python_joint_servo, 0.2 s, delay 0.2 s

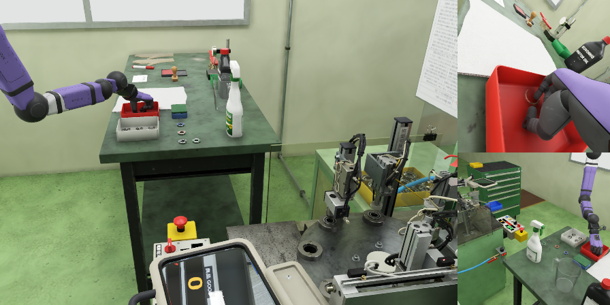R joints -68 10 87 -14 -53 3, 154 547 62, 2 13 -99, 18 98 13, 2, tips 17 32 104, 19 64 105, 7 35 83, -8 30 71, -18 30 64. Torso joints 400. Base. Camera 984 -780 668, -28 84 -46, 95 32 1
arm.servo_j([-1.184, 0.180, 1.522, -0.247, -0.920, 0.051])
arm.gripper.move(0.002)
arm.move_thumb(0.017, 0.032, 0.104)
arm.move_index(0.019, 0.064, 0.105)
arm.move_middle(0.007, 0.035, 0.083)
arm.move_ring(-0.008, 0.030, 0.071)
arm.move_little(-0.018, 0.030, 0.064)
torso.move(0.400)
base.move(0.000, 0.000, 0.000)

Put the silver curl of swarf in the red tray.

arm.servo_j([-1.184, 0.177, 1.531, -0.250, -0.926, 0.053])
arm.gripper.move(0.007)
arm.move_thumb(0.017, 0.029, 0.104)
arm.move_index(0.017, 0.066, 0.105)
arm.move_middle(0.006, 0.036, 0.087)
arm.move_ring(-0.009, 0.032, 0.077)
arm.move_little(-0.018, 0.032, 0.070)
